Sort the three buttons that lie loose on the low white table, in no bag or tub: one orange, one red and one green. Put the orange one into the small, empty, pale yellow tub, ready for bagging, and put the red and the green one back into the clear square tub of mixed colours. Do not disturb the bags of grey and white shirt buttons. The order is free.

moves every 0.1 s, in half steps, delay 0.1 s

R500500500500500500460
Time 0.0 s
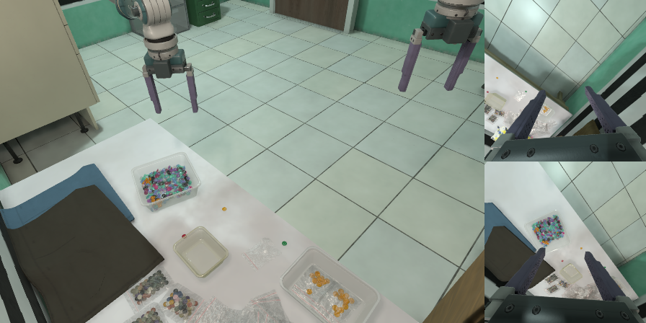C543 R453600408500600500600500497080e426544457 L588581388500600500600500497080e618520435

R508496491496490501460
R520490477489476499460
R538480462483466499500
R551474449482462497500
R561468439483460496460
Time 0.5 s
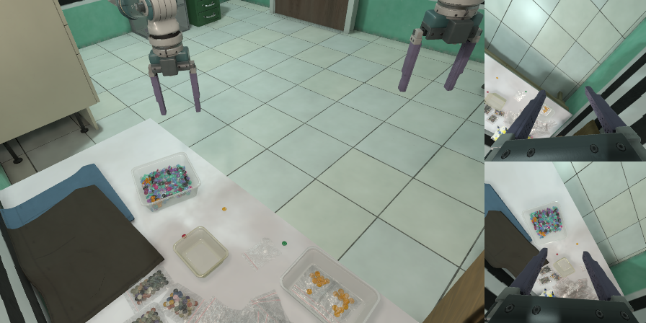C543 R459597402501600491599500515062e427545453 L588581389500600500600500497080e618520435

R566468433483460496464
R567468434482460494500
R564470437484462493500
R555472447484462490500
R544478459484462490500
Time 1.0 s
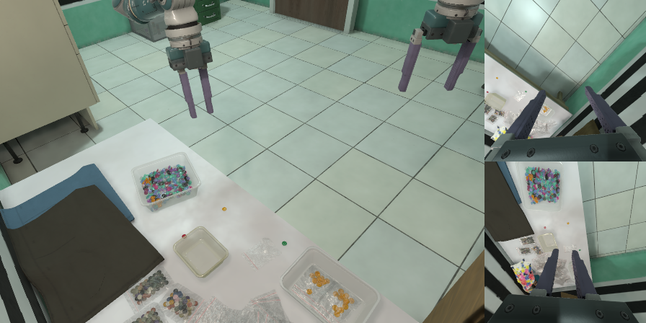C543 R475590387511597480589500547026e434545441 L588581388500600500600500496080e618520435

R526486475486470493500
hold
R503498497499496498500
R500500500
hold
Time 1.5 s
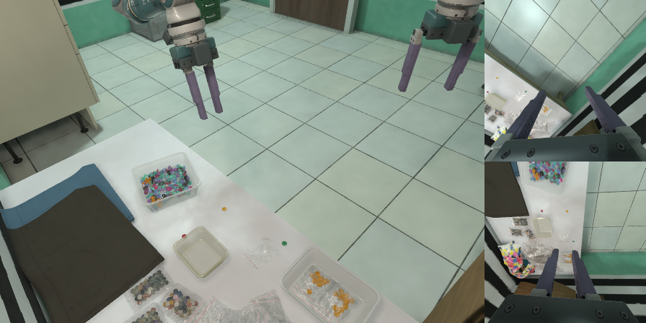C543 R478588384517596476581500558026e434545440 L588581388500600500600500497080e618520435

hold
R500506500 L500504500
R500512500e498512501 L500512500e500512500
R500522500e500524500 L500522500e500524500
R500530500e500534500 L500532500e500534500
R500538500e500540500 L500538500e500538500
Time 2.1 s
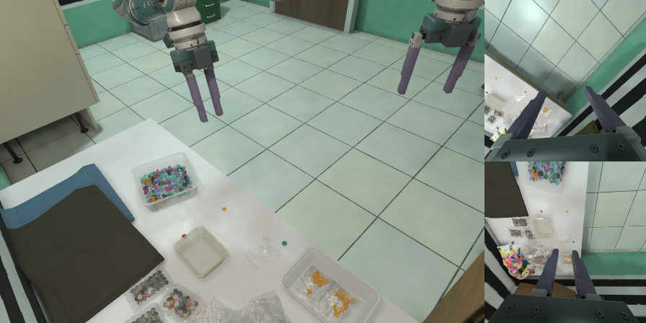C543 R478591384517596476582500558026e434548440 L588584388500600500600500497080e618523435

R500548500e498546501 L500548500e500544500
R500556500e500550503 L500554500e500550500
R500558500e501550504 L500558500e498552501
R501552502e500548503 L500552500e498550501
R501548502e498546501 L500548500e500546500
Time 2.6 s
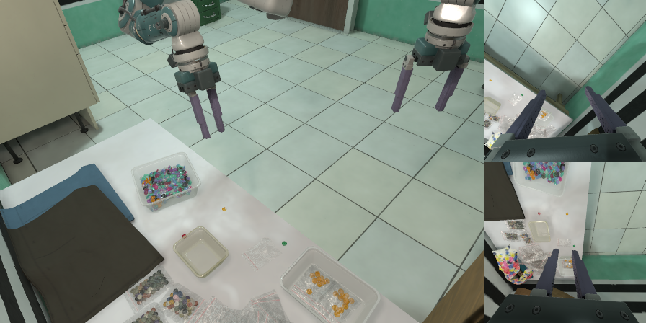C543 R478602384517596476582500558026e434558440 L588595389500600500600500497080e618532435

R500544500e498546501 L500544500e500546500
R499546498e500546500 L500546500e500546500
R500548500e501546502 L500546500e500546500
R500546500e498546501 L500546500e500544500
R500542500e500546500 L500544500e500544500
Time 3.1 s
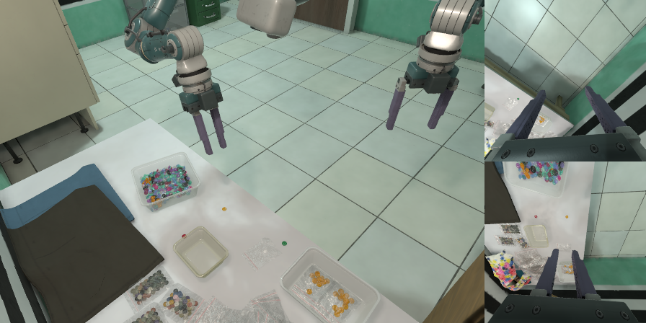C543 R478614384517596476582500558026e434569441 L588606388500600500600500496080e618544435

R500544500e498546501 L500546500e500546500
R500546500e498546501 L500546500e500546500
R500546500e498546501 L500544500e500546500
R498544501e500546500 L500542500e500544500
R500546500e500546500 L500546500e500546500
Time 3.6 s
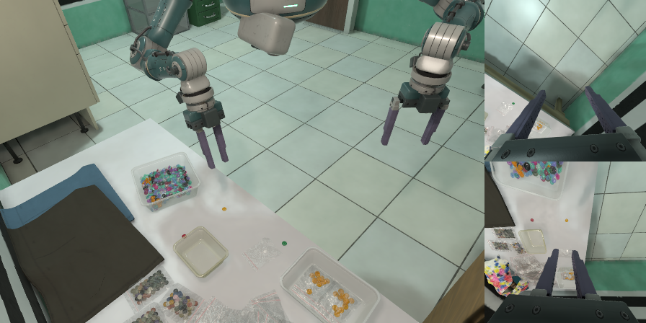C543 R478625384517596476582500558026e434582441 L588618388500600500600500497080e618557435

R500546500e500546500 L500548500e500546500
R500544500e500546500 L500546500e500546500
R500546500e500546500 L500546500e500546500
R500546500e500546500 L500544500e500546500
R500548500e500546500 L500546500e500546500
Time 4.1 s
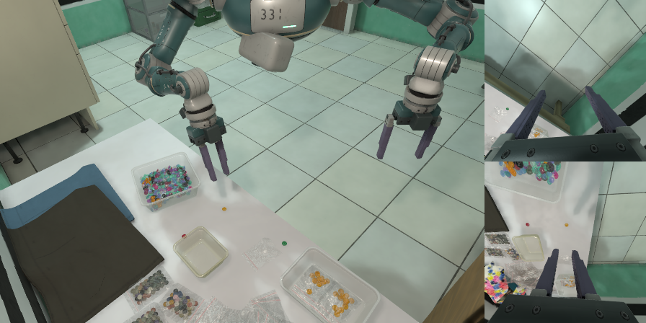C543 R478637384517596476582500558026e434593441 L588629388500600500600500497080e618568435

R500544500e500546500 L500544500e500544500
R500544500e500546500 L500544500e500546500
R500544500e500546500 L500544500e500546500
R500546500e500546500 L500546500e500546500
R500544500e500546500 L500546500e500546500
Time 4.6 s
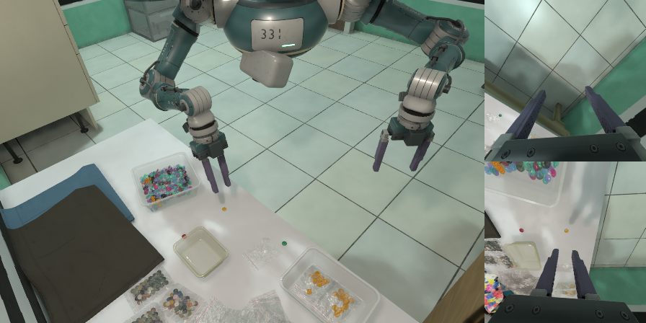C543 R478646384517596476582500558026e434602441 L588639388500600500600500497080e618577435

R500546500e500546500 L500546500e500546500
R500546500e500546500 L500546500e500546500
R500548500e498546501 L500548500e500546500
R500546500e498546501 L500546500e500546500
R500542500e499544498 L500540500e500544500
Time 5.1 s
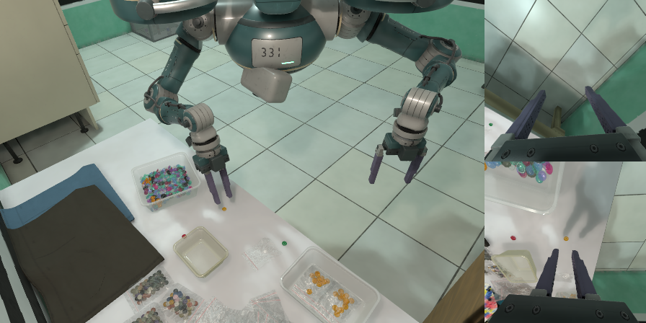C543 R478659384517596476582500558026e434615441 L588651388500600500600500496080e618590435

R500534500e499542496 L500532500e502542499
R500524500e499534496 L500524500e502532499
R500514500e499520498 L500516500e500518500
hold
hold
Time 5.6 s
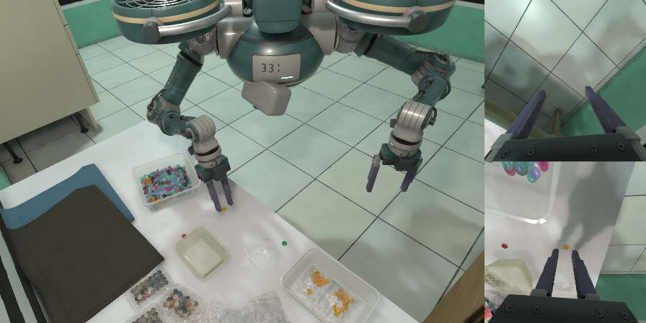C543 R478665384517596476582500558026e434622440 L588657388500600500600500496080e618596435

L500502500
hold
hold
R502508499
R502516499500498500500
R502520499
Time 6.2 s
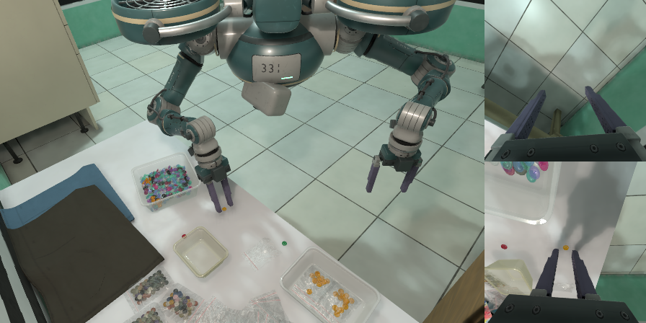C543 R478666384517596476581500558026e434622440 L588658388500600500600500497080e618596435

R500518500
hold
hold
R501506502
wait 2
R501506502500500500474
hold
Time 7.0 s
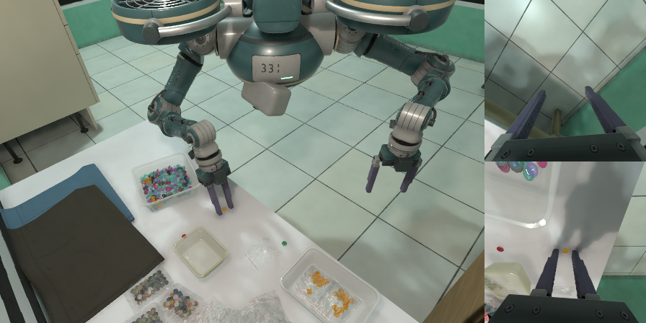C543 R478668384517596476581500559026e434622441 L588658388500600500600500497080e618596435

hold
hold
hold
hold
hold
hold
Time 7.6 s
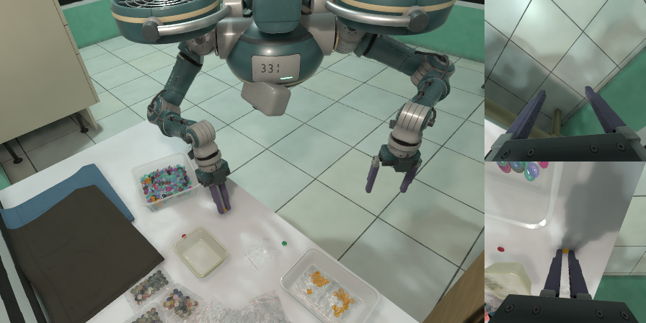C543 R478668384517596476581500559011e434622441 L588658388500600500600500497080e618596435

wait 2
R502480499
R499452493500498500500
R492422472500494500500
R484414451500492500500
R475428422500492500500
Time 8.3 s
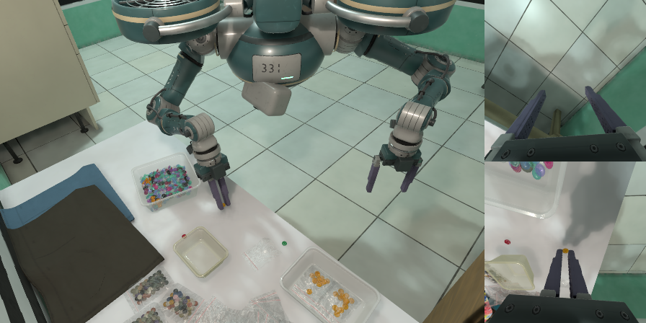C543 R477658381518596477580500560011e434618434 L588658389500600500600500497080e618596435

R472452403500494500500
R468476393500494500500
R467494391498492501500
R467514397497492500500
R469530405497494500500
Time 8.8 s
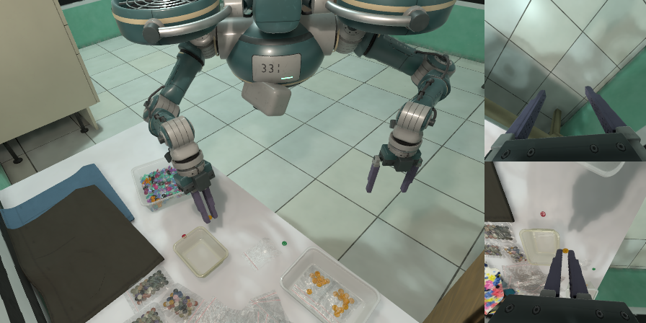C543 R470650358520596479575499566011e441608419 L588658388500600500600500497080e618596435

R478554432498496501500
R487576464497496503500
R495578488497496503500
R497564500
R498538501
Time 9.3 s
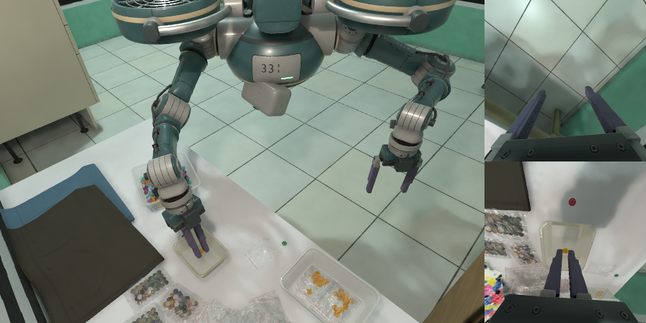C543 R467663346521596479573499569011e449606414 L588658388500600500600500497080e618596435

hold
hold
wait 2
R500500500500500500511
R500500500
hold
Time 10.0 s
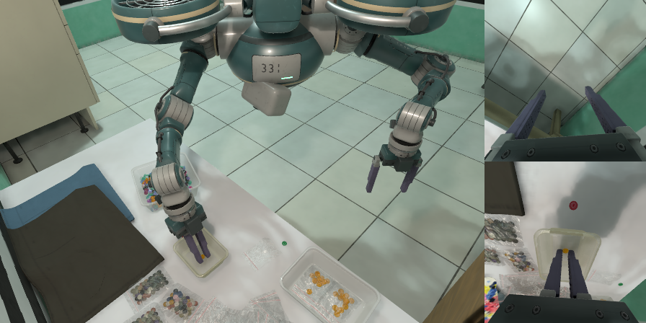C543 R467667346520596479573500569011e450606414 L588658389500600500600500497080e618596435

hold
hold
hold
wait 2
R500474500
R503444500500498500500
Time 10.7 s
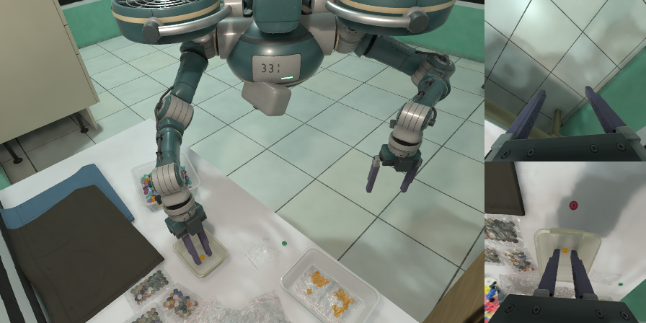C543 R467666346520596479573500569022e449606414 L588658389500600500600500497080e618596435

R518416503499488498500
R539414506499478498500
R574436513497472497500
R604468519497470497500
R620492523499468496500
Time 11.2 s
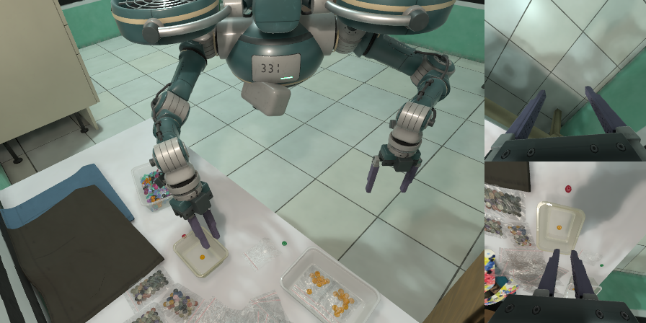C543 R479650348525595480561501580022e450603413 L588658388500600500600500497080e618596435

R623500523499468496500
R622502522499470496500
R618508520498470494500
R615520520498470494500
R605536521499470496500
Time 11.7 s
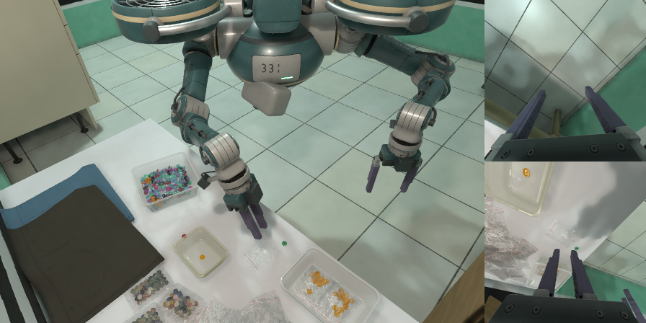C543 R508651354532594486538500592022e463604411 L588658388500600500600500497080e618596435

R577548516499470496500
R543550510499472496500
R514534504499480496500
hold
R499502498
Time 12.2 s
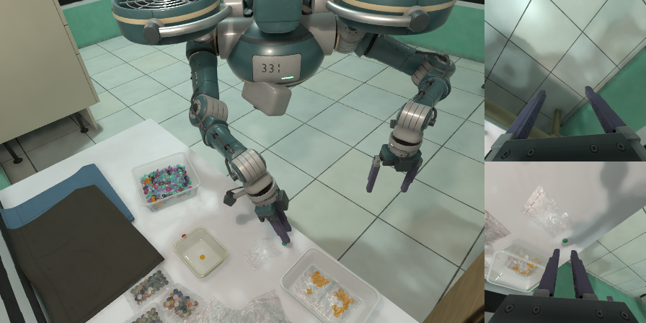C543 R518660356537593493520500598022e472604411 L588658389500600500600500496080e618596435

hold
hold
R500524500
R499544498
R499548498
R500530500
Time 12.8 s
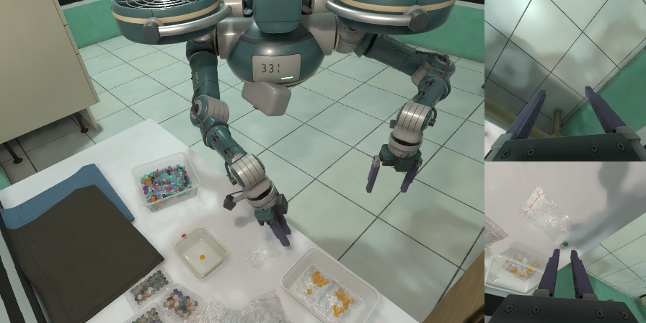C543 R518665356537593493520500598022e474605411 L588658388500600500600500497080e618596435

R500514500
hold
R499502498
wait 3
R499502498500500500478
hold
hold
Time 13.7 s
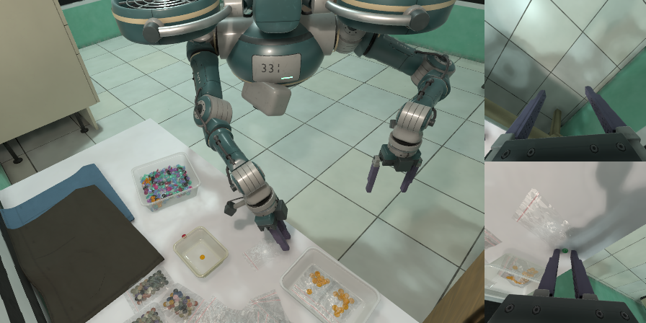C543 R518668356537593493520500598022e475605411 L588658389500600500600500497080e618596435

hold
hold
hold
hold
hold
R498476504500502503500
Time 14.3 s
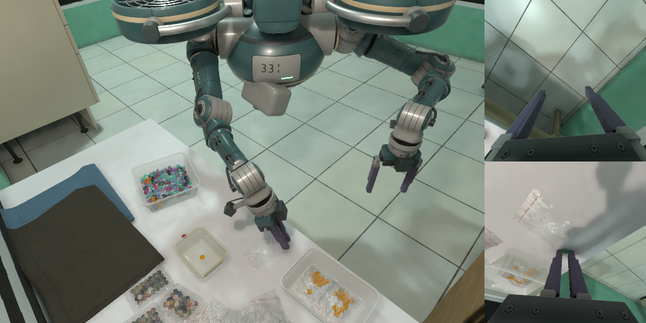C543 R518668356537593492520500598011e475605411 L588658388500600500600500497080e618596435

R491448508500504503500
R473424518500506503500
R451418532503508503500
R428432548504508505500
R413454562504508505500
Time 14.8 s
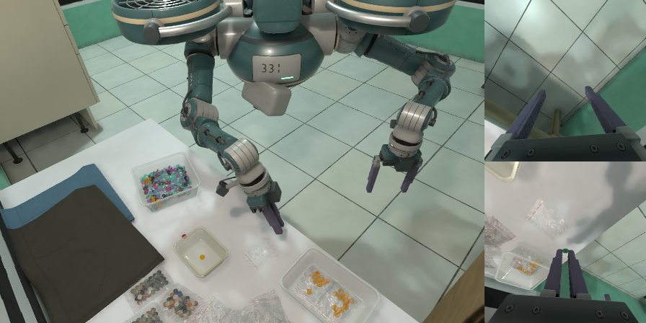C543 R510652361534594490525501597011e461609413 L588658388500600500600500496080e618596435

R404480569504508505500e403526541
R401492572504508505500
R398498572504508505500
R398500569504508505500
R397502570504508505500
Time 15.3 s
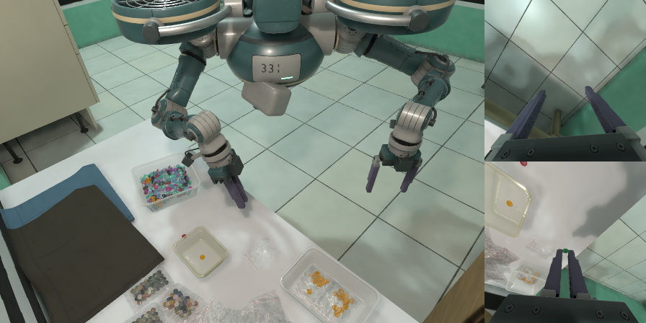C543 R487649377530595489532501595011e439614425 L588658388500600500600500497080e618596435

R398502569504508505500
R397502570503508503500
R398502569503508503500
R397502570504508505500
R400502568504508505500
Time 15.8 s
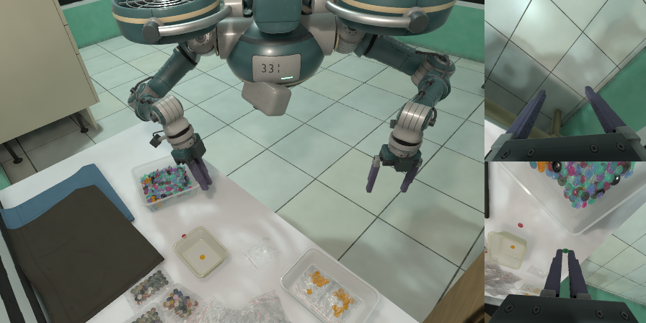C543 R463650394526596488539501592011e420609446 L588658389500600500600500497080e618596435

R413502559504506505500
R434502546503504503500
R448502537503504503500
R451504535501504502500e482458553
R445522537501504502500e498498559
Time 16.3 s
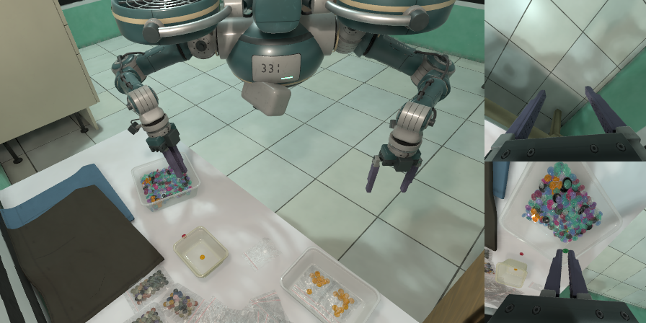C543 R446650405523597489543500590011e410595462 L588658388500600500600500496080e618597435

R440542541501504502500
R453550535501504504500
R474542519501504504500
R493526504
hold
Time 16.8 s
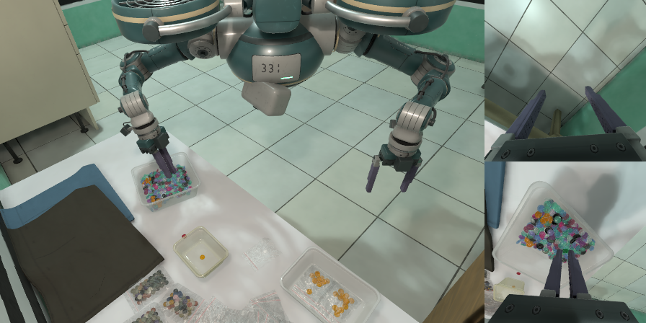C543 R437659411522597489545500589011e412600472 L588658389500600500600500497080e618596435

hold
hold
R500500503
hold
hold
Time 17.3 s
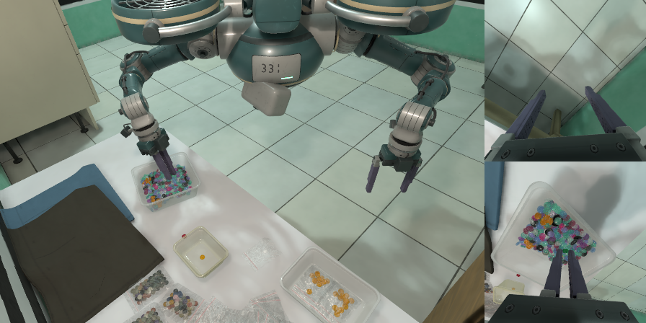C543 R437659411521597489545500589011e412600472 L588658389500600500600500496080e618597435

R500500500500500500515
hold
R500500500
hold
hold
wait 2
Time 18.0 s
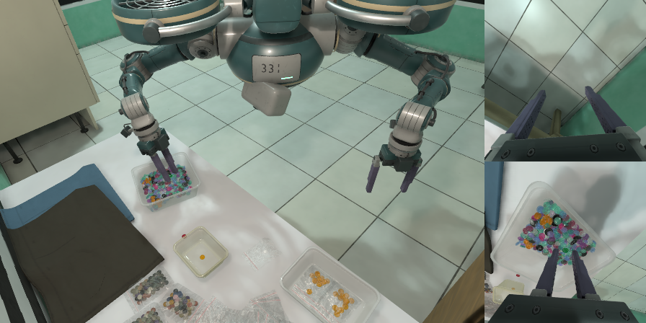C543 R437659411521597489545500589026e412601472 L588658388500600500600500497080e618597435

hold
hold
R502478493503504503500
R504460486504508507500
R506458476504510507500
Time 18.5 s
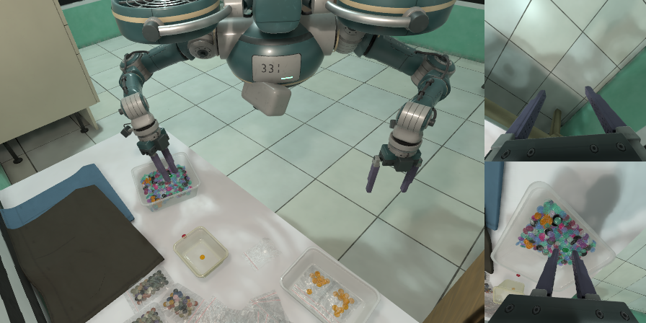C543 R437657410520597490546500589026e411598469 L588658389500600500600500497080e618596435

R509470471504508505500
R509478468503506503500
R508480467501506504500
R510482465501506504500
R513484454504506505500
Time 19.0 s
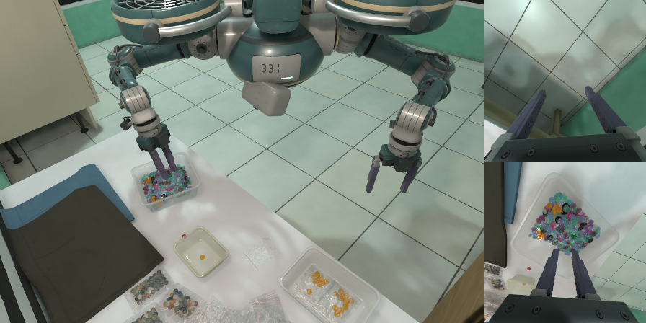C543 R439650403515599491552500585026e409592459 L588658388500600500600500497080e618596435

R522488439504506505500
R525490425504508507500
R528494413505510509500e550532399
R530498403505512509500e555508392
R532504396506514510500e561490393
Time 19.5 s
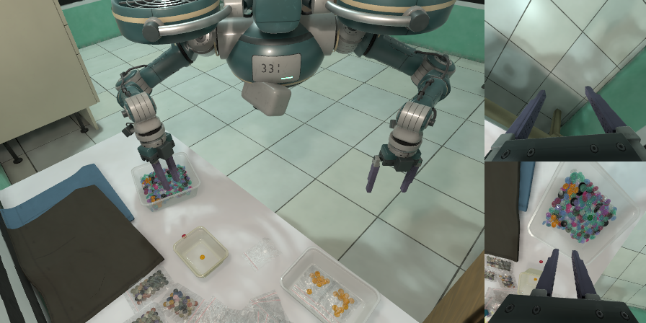C543 R445648387509599495558499582026e420603437 L588658389500600500600500497080e618596435

R532514399505514512500e568488402
R527534406505514512500
R524550421505512509500
R515558447
R508552472
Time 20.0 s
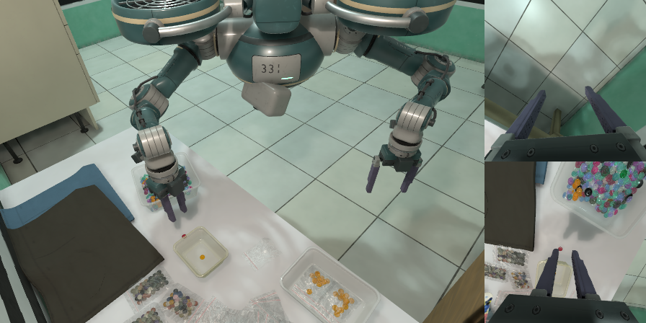C543 R451655366500600501566499575026e438602418 L588658388500600500600500497080e618597435

R499534490
R499516498
hold
hold
R500500497
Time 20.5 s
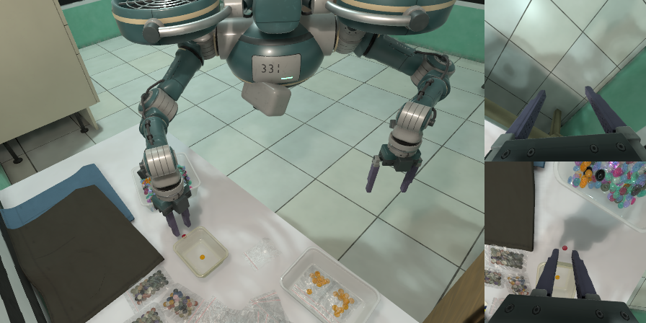C543 R452661364500600500566500575026e439603418 L588658389500600500600500497080e618597435

hold
hold
hold
R500524500
R500544500
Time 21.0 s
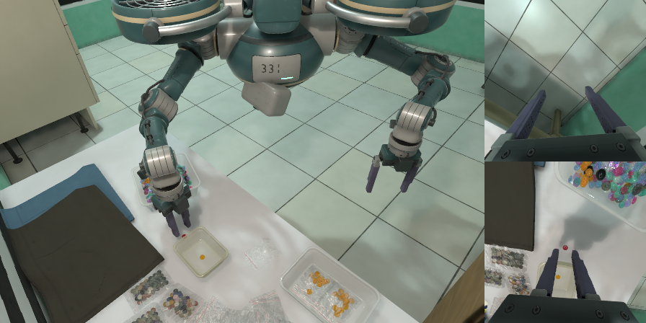C543 R452661363500600500566500575026e439603418 L588658389500600500600500496080e618597435

R501548502
R501532502
R500516500
hold
hold
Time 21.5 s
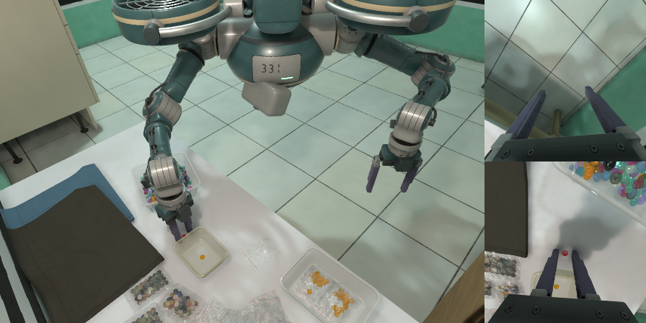C543 R452669364500600500566500575026e441606418 L588658389500600500600500496080e618597435

R499502498500500500474
hold
hold
hold
hold
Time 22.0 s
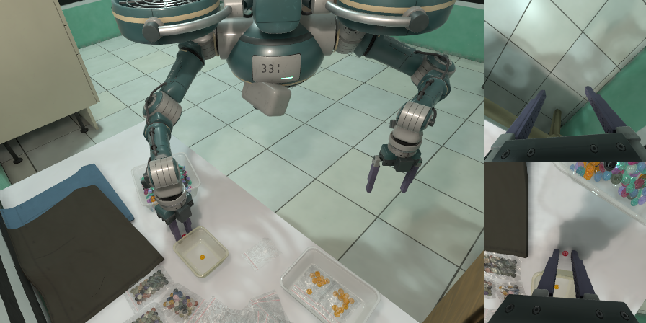C543 R452669363500600500566500575015e441606418 L588658388500600500600500497080e618597435

hold
hold
hold
hold
R500472506
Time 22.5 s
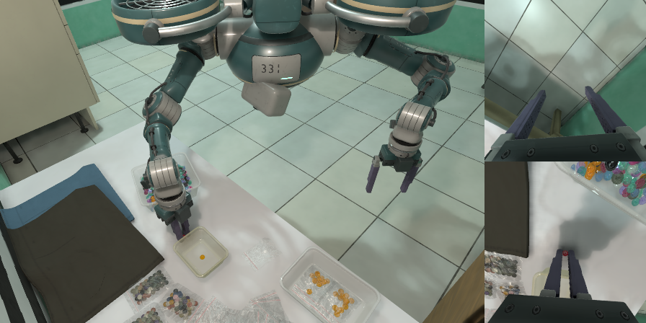C543 R452669363500600500566500575011e441605418 L588658388500600500600500497080e618597435

R496442511
R485412529500498500500
R475408551500496500500
R460424576501494502500e421476555
R450450598503494500500e414472574
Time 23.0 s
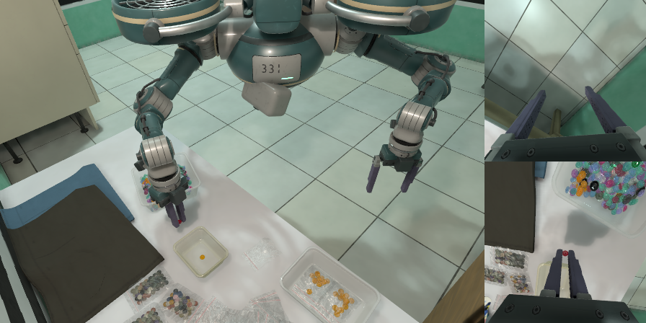C543 R449653370500600498565501576011e429602424 L588658388500600500600500497080e618597435

R446476612504494499500
R444492616
R444506616502496499500
R446516612502496499500
R451534600502494499500
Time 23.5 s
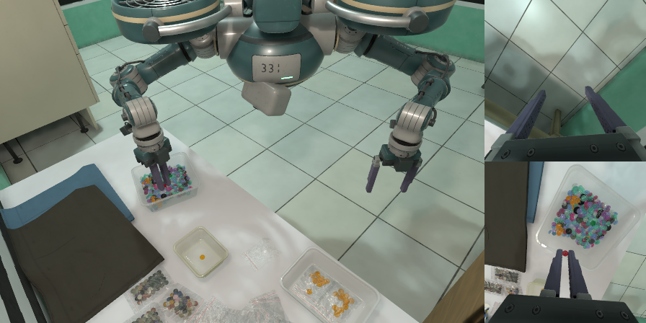C543 R437648393500600499562501578011e414595444 L588658389500600500600500496080e618596435

R460550582
R475554553
R488546526
R498528507500498500500
hold
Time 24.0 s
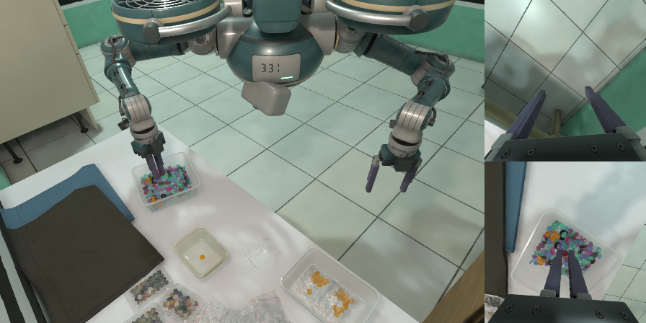C543 R429659410500600500560500580011e408583459 L588658389500600500600500496080e618596435

hold
hold
R500500500501500502515
hold
hold
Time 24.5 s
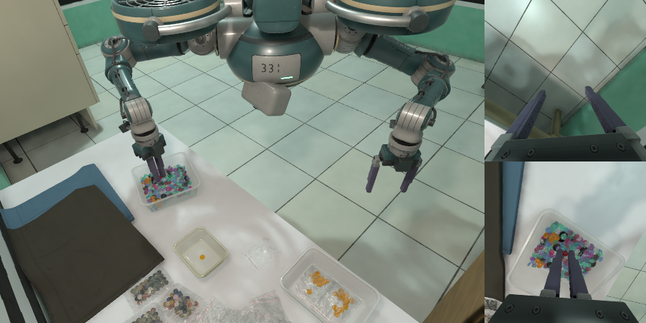C543 R429660410500600500559500580011e408584459 L588658389500600500600500496080e618596435

hold
hold
hold
hold
hold
